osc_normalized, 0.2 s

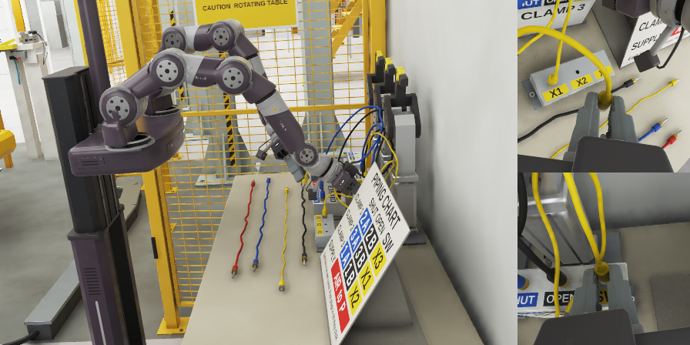R 691 -164 141, 77 8 -64, 10 -99 0, 13. L 508 -66 178, 36 -60 -71, -57 -75 34, 14. Base. Camera 521 -1586 702, -8 95 -31, 99 6 -8

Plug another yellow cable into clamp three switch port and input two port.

[-0.001, 0.006, -0.026, 0.000, 0.000, 0.000, 1.00, 0.000, 0.000, 0.000, 0.000, 0.000, 0.000, 1.00, 0.000, 0.000, 0.000]
